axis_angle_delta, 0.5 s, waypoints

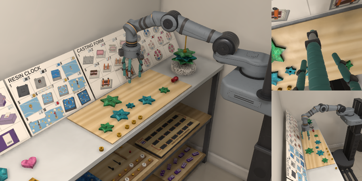R 710 129 93, 0 0 -100, 49 -87 0, 88. Base. Camera -410 1487 1075, 53 -67 -52, -78 -63 1

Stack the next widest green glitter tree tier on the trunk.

position: 0.0 0.0 0.0; rotation: 0.46 -0.89 -0.06 0.1
base: 0.1 8.1 0.1
